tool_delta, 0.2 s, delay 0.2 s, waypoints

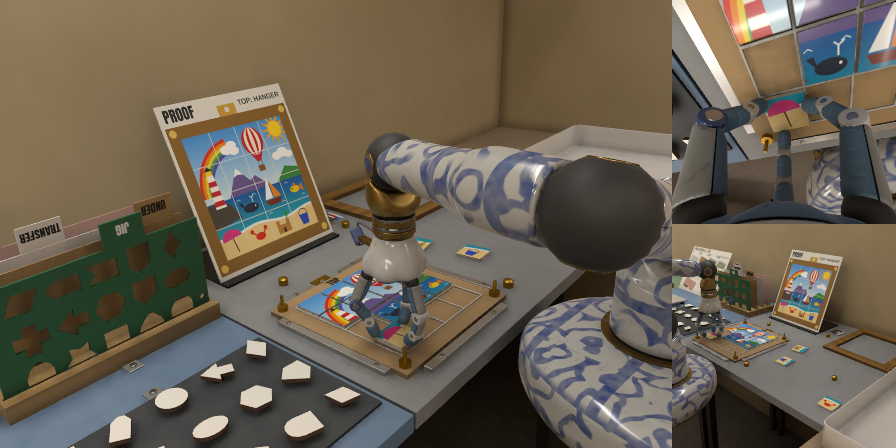R 61 465 742, 0 100 0, 100 0 5, 45, tips 0 -30 147, 27 16 147, -26 16 147. Base. Camera 1321, -2 37 93, 100 6 0

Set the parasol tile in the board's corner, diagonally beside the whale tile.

R500501505499500500485t500507498i490494496m510494496 B500500500
